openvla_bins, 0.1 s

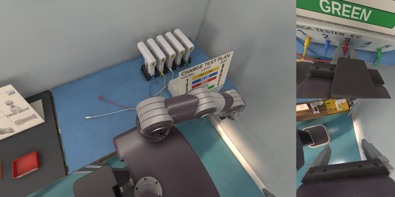R 398 261 405, 16 5 99, 89 -44 -12, 94. L 390 14 974, -34 -30 89, 90 -39 22, 22. Base. Head 63 63. Camera 932, 0 -45 -89

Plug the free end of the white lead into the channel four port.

128 128 128 128 128 128 255 129 127 125 128 128 128 59 128 128 128 128 128
